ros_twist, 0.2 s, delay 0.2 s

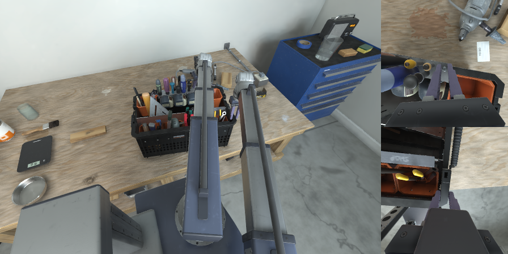R 415 588 240, 0 -1 -100, 99 -17 0, 21. L 304 884 257, -3 38 -93, 100 9 0, 15. Camera -15 75 934, 21 59 -78, 94 -33 0

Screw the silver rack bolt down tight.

right_twist: {linear: {x: 0.000, y: 0.000, z: 0.000}, angular: {x: 0.00, y: 0.00, z: 0.00}}
right_gripper: {position: 0.018}
left_twist: {linear: {x: -0.005, y: -0.002, z: 0.004}, angular: {x: 0.00, y: -0.01, z: 1.72}}
left_gripper: {position: 0.015}
